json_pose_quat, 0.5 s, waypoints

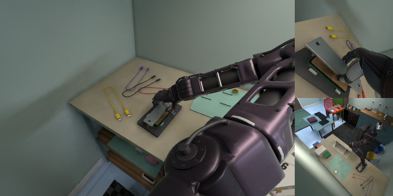R 294 -429 910, 1 -19 -98, 100 -2 2, 38, tips 11 13 104, 19 64 105, 5 64 105, -9 36 47, -18 35 42. Base. Head -53 44. Camera 99 -67 1364, 43 -57 -70, -80 -60 0
{"arm": {"position": [0.294, -0.429, 0.910], "rotation": [0.072, 0.710, 0.698, -0.060], "gripper": 0.038, "thumb": [0.011, 0.013, 0.104], "index": [0.019, 0.064, 0.105], "middle": [0.005, 0.064, 0.105], "ring": [-0.009, 0.036, 0.047], "little": [-0.018, 0.035, 0.042]}, "base": [0.000, 0.000, 0.000], "head": [-0.922, 0.768]}

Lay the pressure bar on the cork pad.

{"arm": {"position": [0.295, -0.426, 0.900], "rotation": [0.070, 0.718, 0.690, -0.061], "gripper": 0.024, "thumb": [0.014, 0.043, 0.096], "index": [0.018, 0.047, 0.101], "middle": [0.005, 0.048, 0.100], "ring": [-0.009, 0.035, 0.047]}, "head": [-0.912, 0.768]}
